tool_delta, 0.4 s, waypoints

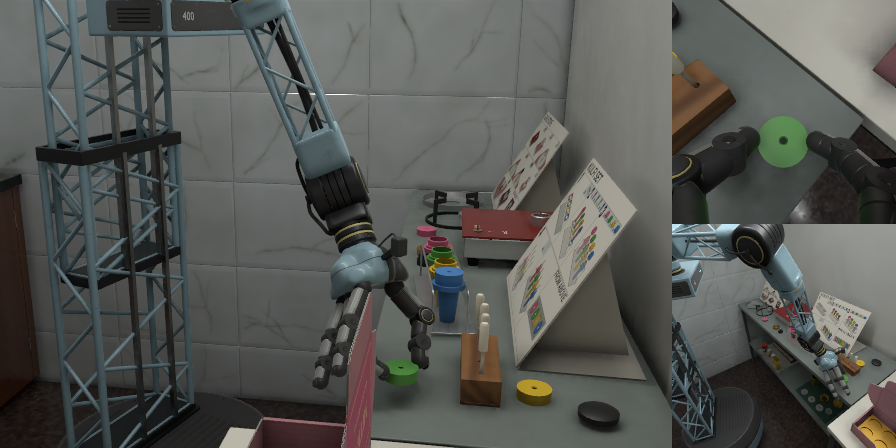R 91 467 959, 31 77 -55, -85 -3 -52, 43, tips 0 -35 176, 30 113 166, 0 32 178, -30 113 166. Camera 527, 0 27 96, 100 0 0

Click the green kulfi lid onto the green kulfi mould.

R515453419499500501486t500505499i500487508m500491498r500489507
